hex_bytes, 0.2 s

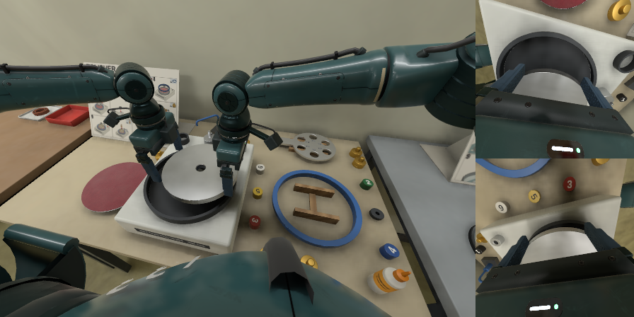R -8 341 290, -1 100 -1, -22 -1 -98, 110. L -189 341 331, 3 100 -1, 22 0 98, 110. Base. Head 12 45. Camera 1267, 0 71 71, 100 0 0

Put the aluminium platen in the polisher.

7258188768008008000008E97DD851800800800000800800800800800
